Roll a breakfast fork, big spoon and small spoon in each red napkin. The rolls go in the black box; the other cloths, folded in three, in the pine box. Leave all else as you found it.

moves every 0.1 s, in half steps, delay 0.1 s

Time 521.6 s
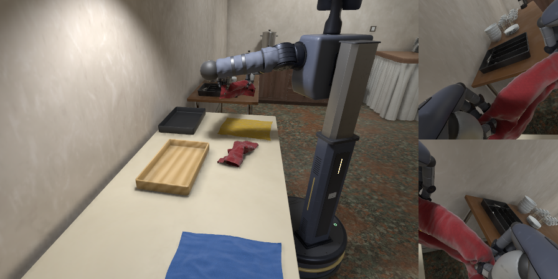C527 R562602671480597513445478580000t524541623i519555627m504541622r487547621l472549609e667562652 L525602652502597524530522407000t518453620i521435627m502451626r487433621l472431609e500554544

B501500513
B501500511
B501500508
B500500505
hold
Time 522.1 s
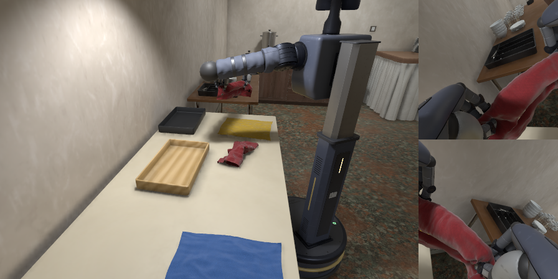C527 R557602669480597512442478578000t524541623i519555627m504541622r487547621l472549609e662562653 L521602648501597524534522408000t518453620i521435627m502451626r487433621l472431609e499554539

B500500501
B501500501
B501500503
B500500504
B500500506
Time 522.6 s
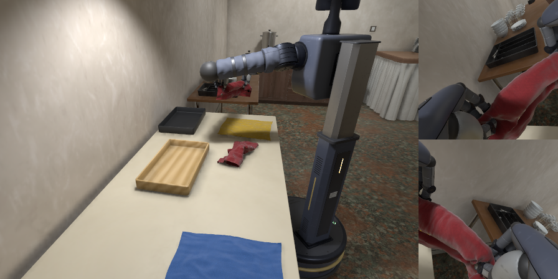C527 R556602668479597512441478578000t524541623i519555627m504541622r487547621l472549609e661562654 L520602647501597524534522409000t518453620i521435627m502451626r487433621l472431609e499554538

B501500507
B501500508
B501500509
B501500510
B501500512
